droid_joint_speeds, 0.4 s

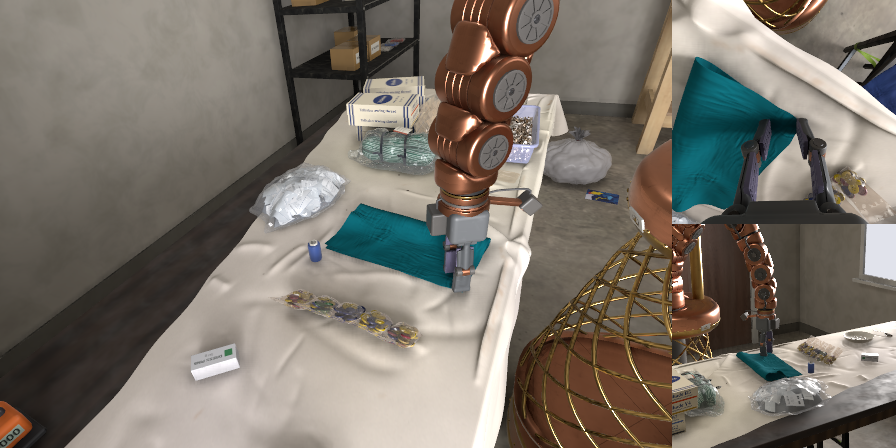R joints -39 13 7 29 -26 8 22, 414 258 17, 0 0 -100, -52 85 0, 34. Torso joints 532. Camera 326 738 457, 43 -70 -57, -88 -46 -10

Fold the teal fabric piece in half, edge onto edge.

[0.03, 0.00, 0.00, 0.00, -0.01, 0.00, -0.01, 0.78, 0.000]
